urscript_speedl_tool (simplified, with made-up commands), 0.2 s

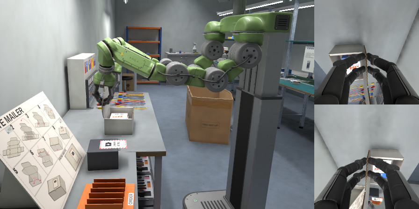R -259 295 1433, -14 95 -27, 99 16 6, 0, tips 18 -4 147, 18 10 146, -18 8 146, -18 -7 146. L -245 297 1153, -16 95 25, -99 -16 -4, 0, tips 19 4 146, 18 -10 146, -18 -8 146, -18 6 146. Base. Camera 478, 1 26 97, 100 -3 0

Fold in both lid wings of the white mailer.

right: speedl(in_tool([-0.003, 0.016, -0.002, 0.11, 0.06, 0.37]), a=5)
right: rq_move(255)
right: set_thumb([0.000, 0.000, 0.000])
right: set_index([0.000, 0.000, 0.000])
right: set_middle([0.000, 0.000, 0.000])
right: set_ring([0.000, 0.000, 0.000])
left: speedl(in_tool([-0.003, -0.022, -0.003, -0.11, 0.07, -0.36]), a=5)
left: rq_move(255)
left: set_thumb([0.000, 0.000, 0.000])
left: set_index([0.000, 0.000, 0.000])
left: set_middle([0.000, 0.000, 0.000])
left: set_ring([0.000, 0.000, 0.000])
set_base([0.000, 0.000, 0.00])
